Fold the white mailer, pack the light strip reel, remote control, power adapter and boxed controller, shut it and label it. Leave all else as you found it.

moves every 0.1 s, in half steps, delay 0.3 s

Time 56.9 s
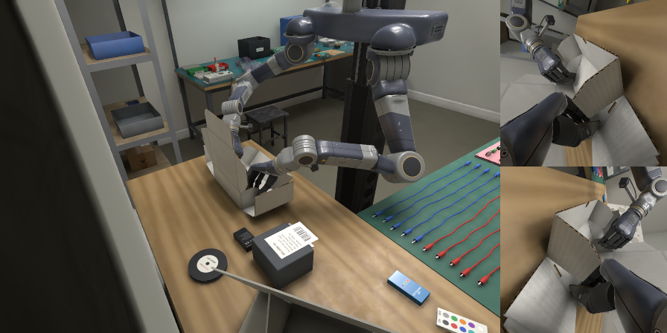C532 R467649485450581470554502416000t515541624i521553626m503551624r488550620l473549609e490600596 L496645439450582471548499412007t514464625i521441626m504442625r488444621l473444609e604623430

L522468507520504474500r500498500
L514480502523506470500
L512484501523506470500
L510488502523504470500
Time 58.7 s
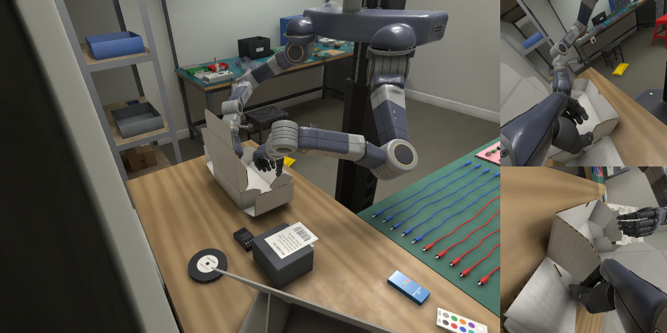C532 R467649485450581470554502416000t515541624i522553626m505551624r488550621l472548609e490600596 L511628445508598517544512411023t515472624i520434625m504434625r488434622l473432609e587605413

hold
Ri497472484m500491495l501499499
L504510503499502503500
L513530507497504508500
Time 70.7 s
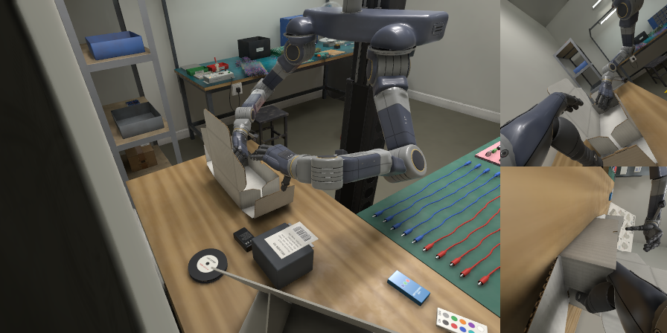C532 R468649485430559459553504415000t516540624i521552626m505550624r488548621l472548608e507614601 L509616424467582546547557433096t515512623i521394624m504394626r488393622l472397603e597611417

Rt502540476i497472484r500496498l502499500 L496582509512498510500e496520522
L489570522511498508500e489518523
L482540536
L479508542501500502500
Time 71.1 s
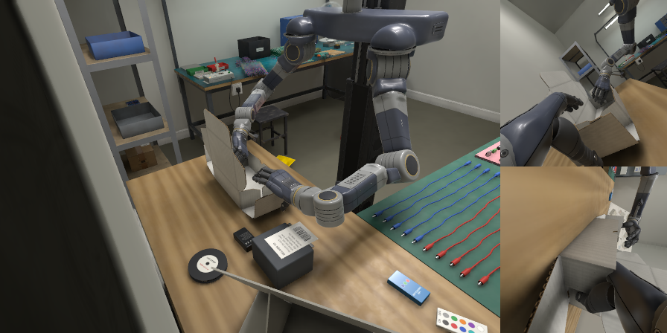C532 R468649485430559459553504415000t516540624i521552626m505550624r488548621l472548608e507614601 L508635424460575553545566440096t515512623i521394624m504394626r488393622l472397603e597618424

L483476533501502502500
L492456520504504503500
L494450519506506504500
L491454522507504505500
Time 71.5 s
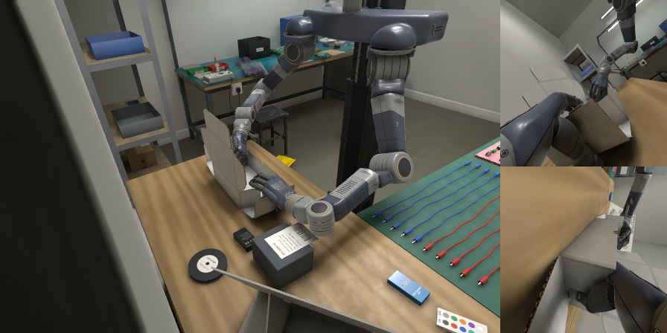C532 R468649485430559459553504415000t516540624i521552626m505550624r487548621l473548609e507614601 L504642431458571556543570443096t515512623i521394624m504394626r488393622l472397603e596622429

L487458527511502508500
L483464533511504508500
L482472539513504509500e490504507
Rl499499500 L482480539516502510500t500497501
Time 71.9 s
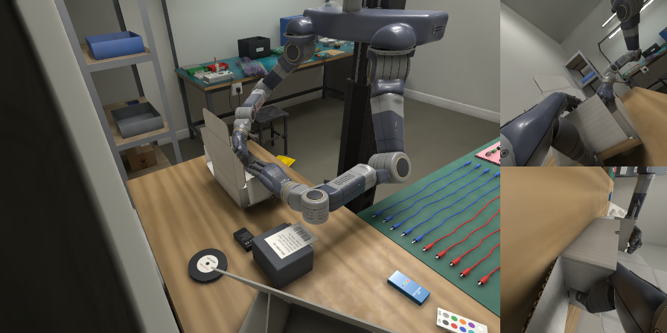C532 R468649485430559459553504415000t516540624i521552626m505550624r487548621l473547608e507614601 L502631436457567561539574445096t515513623i521394624m504394626r488393622l472397603e594622429

L489490526511502508500
Lt500496501
Lt500496501
hold
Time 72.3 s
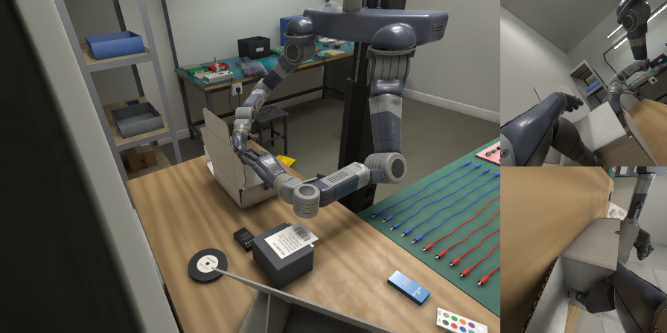C532 R468649485430559459553504415000t516540624i521552626m505550624r487548621l472547609e507614601 L498625444455558568532582452096t515514622i521394624m504394626r488393622l472397603e592623431

hold
Lt500497501
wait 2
Lt500496501
hold
Lt501496501
hold
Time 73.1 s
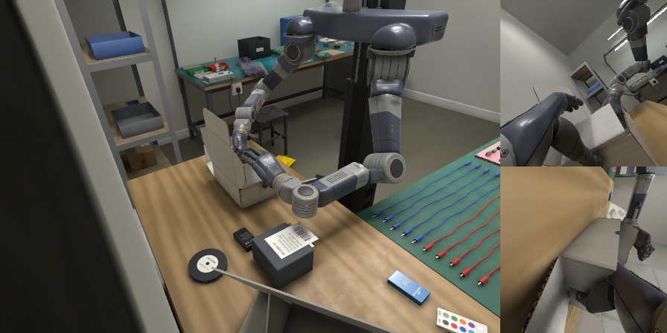C532 R468649485430558459553504415000t516540624i521552626m505550624r487548621l472547609e507614601 L498625444455557569532582453096t515512623i521394624m504394626r488393622l472397603e592624432

Lt501497500
hold
hold
hold
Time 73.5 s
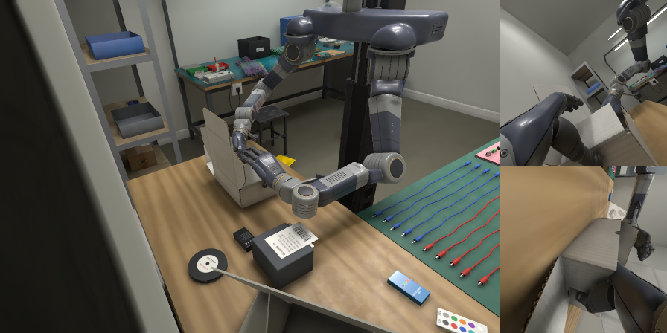C532 R468649485430558459553504415000t516540624i521552626m505550624r487548621l472547609e507614601 L498625444455557569532582453096t515511623i521394624m504394626r488393622l472397603e592624432

Rl501501500 Lt500498500
hold
Lt500498501
Lt500498501
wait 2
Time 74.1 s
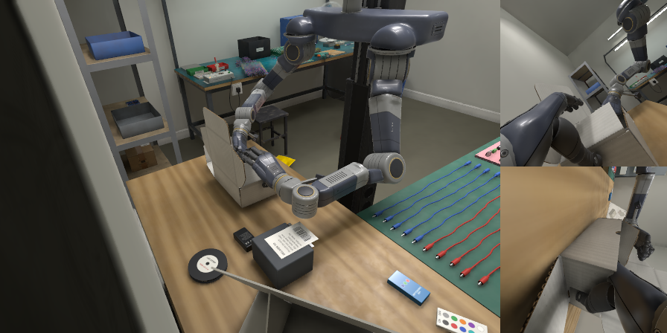C532 R468649485430558459553504415000t516540624i521552626m505550624r488548621l473548609e507614601 L498625444455557569532582453096t516509623i521394624m504394626r488393622l472397603e592624432

Lt500498500
hold
Li500504501m500503500r500504500l500503501
Li500506502m500517501r499512502l500513506
Li501519504m500519501r499519503l496514506
Li502520504m499515502r497520502l496517506
Rt501540477m500492496r501497499 Li501520502m499513501r499519500l496513503
